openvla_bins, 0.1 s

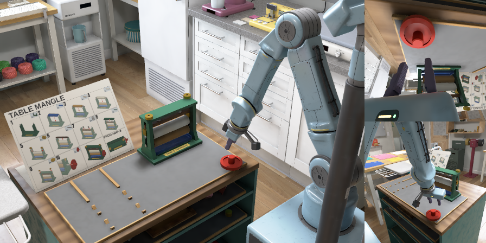R 163 85 1594, -24 71 66, -54 47 -70, 38. Base. Camera 1005, -2 -85 -52

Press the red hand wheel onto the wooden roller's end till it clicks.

130 131 129 127 130 132 134 128 128 128
